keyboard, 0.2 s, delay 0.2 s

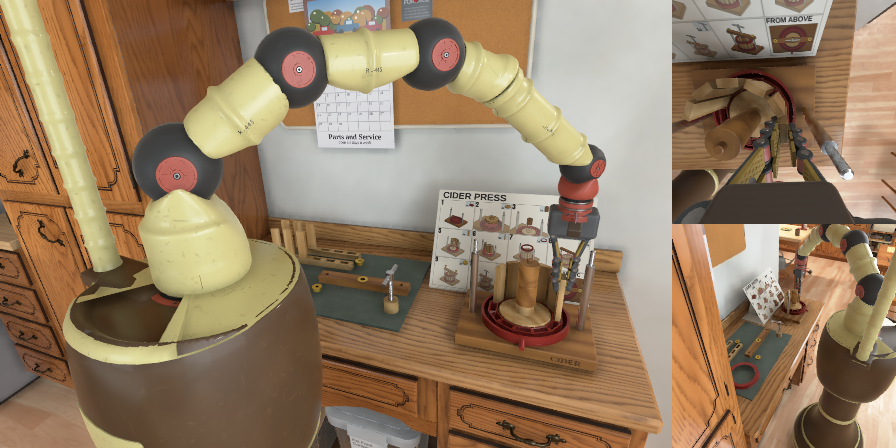R 475 539 820, -1 100 1, 91 1 -41, 11. Base. Camera 699, -4 39 92, 100 9 0

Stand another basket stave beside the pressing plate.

> a1 f4 x4
